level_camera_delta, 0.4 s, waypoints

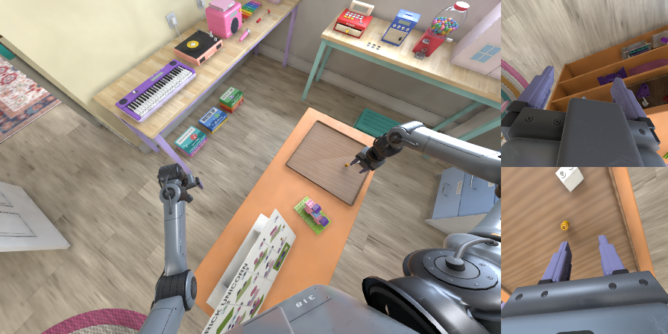R 529 752 333, 5 100 4, 62 0 -79, 45. L -286 772 221, 0 100 0, 92 0 39, 94. Base. Camera 1621, 0 92 40, 100 0 0

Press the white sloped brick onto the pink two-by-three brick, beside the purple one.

R576530564500444500500 L500500500 B500500500
